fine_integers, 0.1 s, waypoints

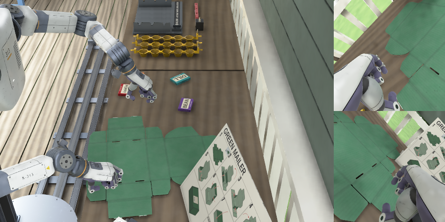R 434 -298 76, 13 4 -99, 94 32 13, 29, tips 16 17 107, 16 77 108, 6 44 75, -10 40 66, -22 39 60. L 545 122 118, -13 3 -99, -97 19 13, 28, tips 16 -17 106, 16 -77 108, 6 -43 74, -10 -40 66, -21 -39 59. Base. Camera 594 -1327 1135, 3 80 -59, 100 -5 -1
43440,-29808,7601,17807,24855,1635,2861,1572,1658,10689,1606,7683,10753,597,4355,7466,-990,4012,6645,-2154,3911,6002,54531,12193,11778,19461,-23575,-1548,2800,1606,-1713,10650,1610,-7679,10755,601,-4347,7424,-995,-4020,6603,-2143,-3925,5947,0,0,0

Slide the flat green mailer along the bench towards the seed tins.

43421,-29804,6074,17843,24885,1726,2867,1562,1652,10680,1548,7691,10763,596,4353,7452,-992,4016,6654,-2100,3952,5926,54162,12888,6740,19436,-23571,-1572,2781,1575,-1721,10648,1611,-7696,10760,603,-4349,7436,-998,-4022,6610,-2117,-3927,5956,-3,-41,0
